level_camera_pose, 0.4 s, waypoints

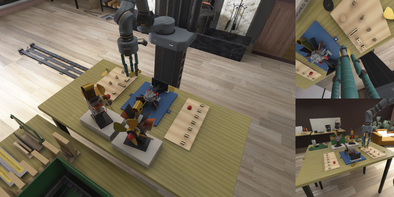R -82 618 784, 7 100 -4, -88 8 46, 42. Base. Camera 745, 1 73 69, 100 -1 0
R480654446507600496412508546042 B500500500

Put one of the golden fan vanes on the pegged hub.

R491652414526595484404527511031
